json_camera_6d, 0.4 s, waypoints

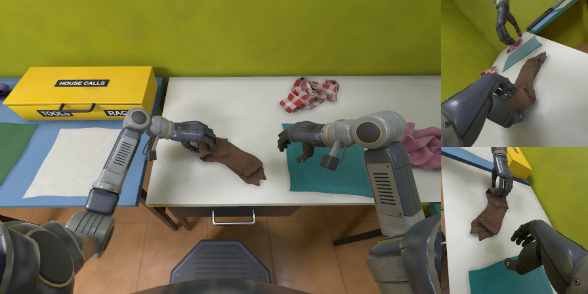R 211 18 597, 0 53 85, -71 -59 38, 40, tips 15 19 125, 21 75 125, 4 74 125, -13 75 122, -28 77 109. L -57 4 704, 37 46 81, -92 28 26, 37, tips 15 -21 124, 21 -74 125, 4 -73 125, -13 -73 122, -27 -75 109. Base. Head 0 58. Camera 1404, 0 -53 -85
{"right": {"position": [0.211, 0.018, 0.597], "rotation": [-0.703, 0.603, -0.377, -0.711, -0.595, 0.375], "gripper": 0.040, "thumb": [0.015, 0.019, 0.125], "index": [0.021, 0.075, 0.125], "middle": [0.004, 0.074, 0.125], "ring": [-0.013, 0.075, 0.122], "little": [-0.028, 0.077, 0.109]}, "left": {"position": [-0.057, 0.004, 0.704], "rotation": [0.111, 0.844, -0.525, -0.923, 0.283, 0.260], "gripper": 0.037, "thumb": [0.015, -0.021, 0.124], "index": [0.021, -0.074, 0.125], "middle": [0.004, -0.073, 0.125], "ring": [-0.013, -0.073, 0.122], "little": [-0.027, -0.075, 0.109]}, "base": [0.000, 0.000, 0.000], "head": [-0.001, 1.012]}

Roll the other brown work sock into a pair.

{"right": {"position": [0.211, 0.018, 0.596], "rotation": [-0.703, 0.603, -0.377, -0.711, -0.595, 0.375], "gripper": 0.040, "thumb": [0.015, 0.019, 0.125], "index": [0.021, 0.075, 0.125], "middle": [0.004, 0.075, 0.125], "ring": [-0.013, 0.075, 0.122], "little": [-0.028, 0.077, 0.109]}, "left": {"position": [-0.056, 0.006, 0.706], "rotation": [0.111, 0.844, -0.525, -0.923, 0.283, 0.261], "gripper": 0.026, "thumb": [0.015, -0.026, 0.124], "index": [0.021, -0.067, 0.125], "middle": [0.004, -0.065, 0.125], "ring": [-0.013, -0.065, 0.122], "little": [-0.027, -0.067, 0.109]}, "base": [0.000, 0.000, 0.000], "head": [0.001, 1.012]}
